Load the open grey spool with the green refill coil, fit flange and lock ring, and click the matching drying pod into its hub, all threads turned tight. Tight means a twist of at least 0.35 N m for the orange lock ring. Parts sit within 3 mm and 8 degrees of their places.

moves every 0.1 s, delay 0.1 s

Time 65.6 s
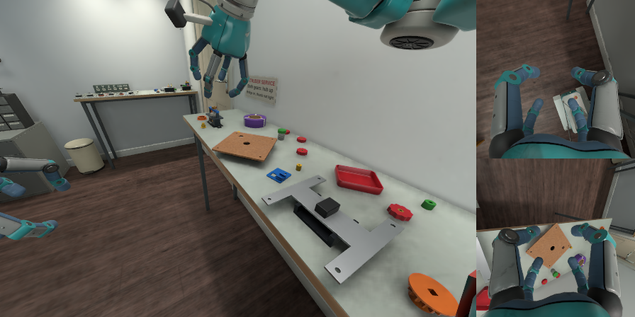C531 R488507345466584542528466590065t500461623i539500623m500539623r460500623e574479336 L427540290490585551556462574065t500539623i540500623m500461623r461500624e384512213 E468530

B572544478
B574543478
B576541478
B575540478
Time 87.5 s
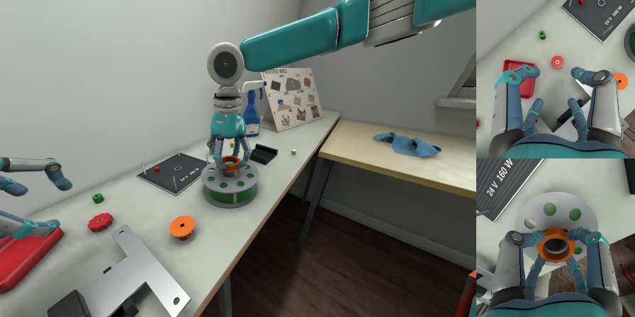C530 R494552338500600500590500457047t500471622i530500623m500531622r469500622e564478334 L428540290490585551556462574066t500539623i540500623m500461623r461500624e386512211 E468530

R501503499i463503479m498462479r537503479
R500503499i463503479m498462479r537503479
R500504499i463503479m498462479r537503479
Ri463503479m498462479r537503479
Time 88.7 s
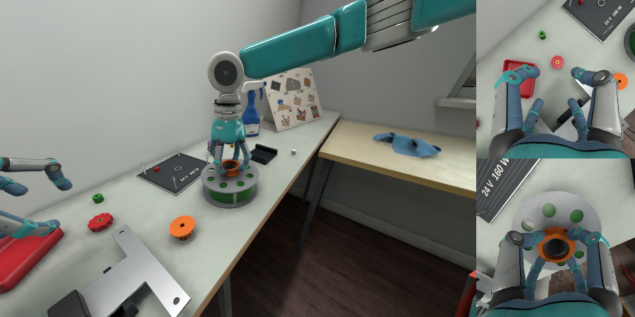C530 R494555338500600500590500457048t500471622i530500623m500531622r469500622e563480334 L428540290490585551556462574066t500539623i540500623m500461623r461500624e386512211 E468530

Ri463503480m498462479r537503479
Ri463503480m498462479r537503479
Ri463503480m498462479r537503479
R501499500500504500500i463503480m498462479r537503479
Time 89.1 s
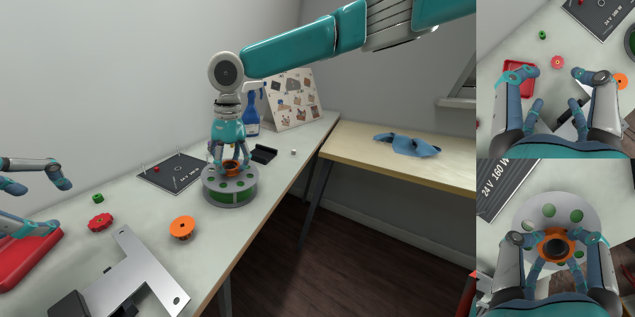C530 R494555338500600500590500457048t500471622i530500623m500531622r469500622e563480334 L428540290490585551556462574066t500539623i540500623m500461623r461500624e386512211 E468530

R501499501500522500500i463503480m498462479r537503479
R501499501500542500500i463503480m498462479r537503479
R501499501500551500500i463503480m498462479r538503479
R501499501501553500500i463503480m498462479r538503479
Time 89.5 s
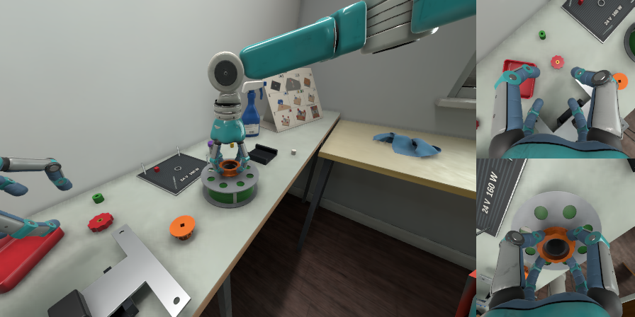C530 R494555339500600500571500430048t500471622i530500623m500532622r469500622e564481334 L428540290490585551556462574066t500539623i540500623m500461623r461500624e386512211 E468530

R501499500501554500500i463503480m498461479r538503479e500501500
R501499500500554500500i463503480m498461479r538503479
R501498500500553500500i463503480m498461479r537503479
R501498500500553500500i463503480m498461479r537503479
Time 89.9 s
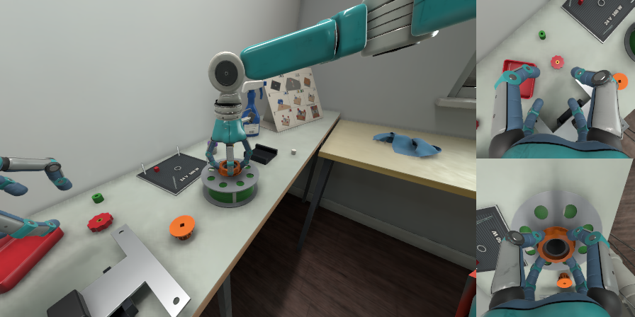C530 R495555339500600500499500400048t500471622i530500623m500532622r469500622e564482334 L428540290490585551556462574066t500539623i540500623m500461623r461500624e386512211 E468530

R501498499500552500500i463503480m498461479r537503479
R501498499500553500500i463503480m498461479r537503479
R501498499500554500500i463503480m498461479r537503479e499501500
R500498499500554500500i463503480m498461479r538503479
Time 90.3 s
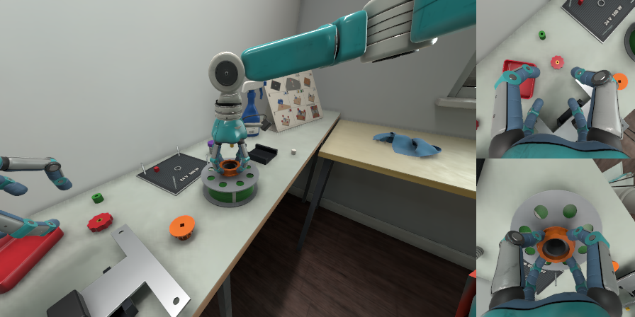C531 R495555339500600500428500431048t500471622i530500623m500531622r469500622e565484334 L428540290490585551556462574066t500539623i540500623m500461623r461500624e386512211 E468530

R501498498500553500500i463503480m498461479r537503479
R501498498500553500500i463503480m498461479r537503479
R500499498500552500500i463503480m498461479r538503479
R500499498500553500500i463503480m498461479r538503479
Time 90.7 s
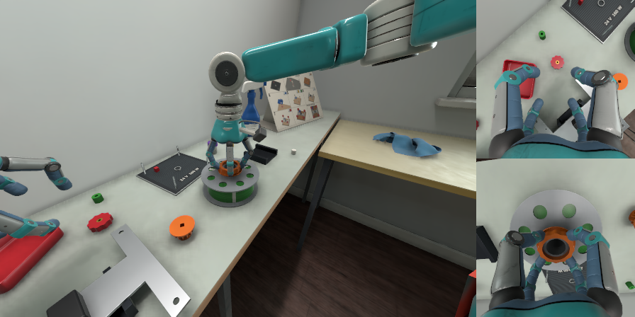C531 R495555339500600500400500504048t500471622i530500623m500531622r469500622e565485333 L428540290490585551556462574066t500539623i540500623m500461623r461500624e386512211 E468530

R500498498500553500500i463503480m498461479r538503479
R500498498500553500500i463503480m498461479r538503479e501504499
R500499498500553500500i463503480m498461479r538503479
R500499498500553500500i463503480m498461479r538503479
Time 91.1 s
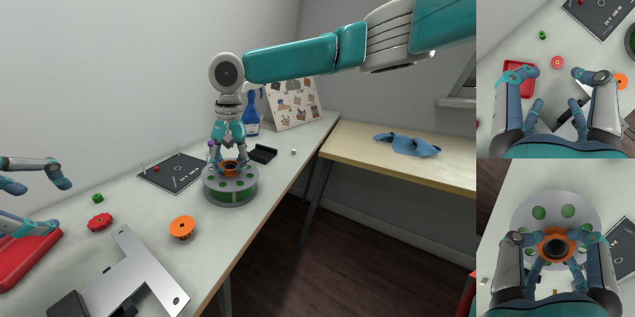C531 R495555338500600500434500575048t500471622i530500623m500531622r469500622e566488333 L428540290490585551556462574066t500539623i540500623m500461623r461500624e386512211 E468530

R500499499500553500500i463504480m498461479r538503479
R500499499500553500500i463504480m498461479r538503479
R500499499500554500500i463504480m498461479r538503479e501503499
R500499499500553500500i463504480m498461479r538503479
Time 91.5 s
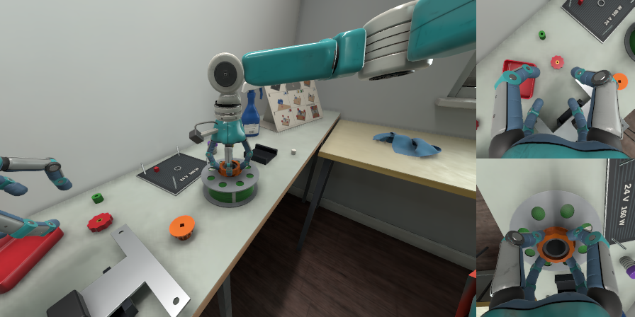C530 R495555338500600500508500600048t500471622i530500623m500531622r469500622e566491332 L428540290490585551556462574066t500539623i540500623m500461623r461500624e386512211 E468530

R500499499500553500500i463504480m498461479r538503479
R500499499500553500500i463504480m498461479r538503479
R500499499500553500500i463504480m498461479r538503479
R500499498500550500500i463504480m498461479r538503479
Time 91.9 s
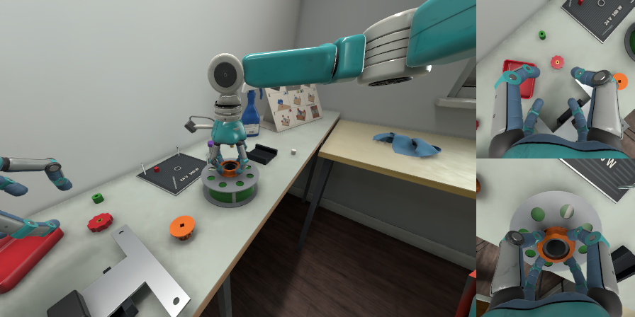C530 R494555339500600500577500563048t500471622i530500623m500531622r469500622e566494331 L428540290490585551556462574066t500539623i540500623m500461623r461500624e386512211 E468530

R500499498500530500500i463504480m498461479r538503479
R500498498500511500500i463504480m498461479r537504479
Ri463504480m498461479r537504479
Ri463504480m498461479r538504479
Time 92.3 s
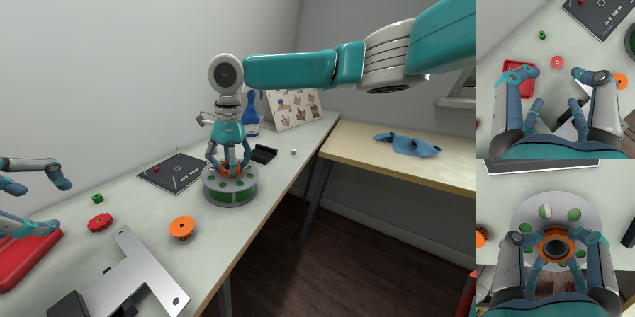C531 R494555339500600500598500520048t500471622i530500623m500531622r469500622e566497330 L428540290490585551556462574066t500539623i540500623m500461623r461500624e386512211 E468530

R500498498500499500500t500520491i471502487m498469486r530502486
R500498498500497500500t500507498i489501497m499488497r511501497
R500497499500496500500t500499500i501500500m500501500r499500500
R501497499500499500500t500498500i502500500m500502500r498500500
